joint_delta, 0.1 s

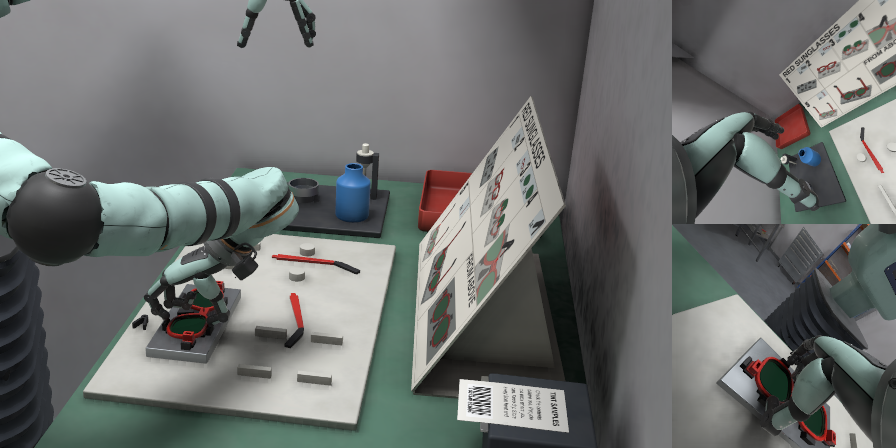R joints 61 61 -65 91 149 -116 -79, 403 -257 855, 1 0 -100, -93 37 0, 33, tips 12 8 91, 13 70 92, 5 37 62. L joints 107 43 -67 90 105 -107 104, 558 34 1155, 0 0 -100, -100 0 0, 81, tips 13 10 103, 18 -89 104, 3 -90 105. Torso joints 246. Base. Camera 370 -1304 1472, 19 89 -41, 98 -20 3

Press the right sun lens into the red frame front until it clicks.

R502503500501503498501500t500500501i500500500m500500500 B500500500
